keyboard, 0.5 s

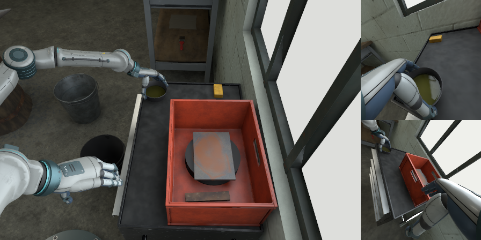R -207 565 265, 0 100 0, 81 0 58, 93, tips 15 -10 122, 21 103 119, 4 105 123, -13 105 119, -28 101 98. L -111 815 843, 21 95 -24, -78 1 -63, 93, tips 16 10 121, 22 -108 117, 4 -104 122, -13 -101 119, -28 -98 101. Camera 844, 0 77 64, 100 0 0

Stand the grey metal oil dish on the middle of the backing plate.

L> r6 x7 thumb -2 0 0 middle 0 1 1
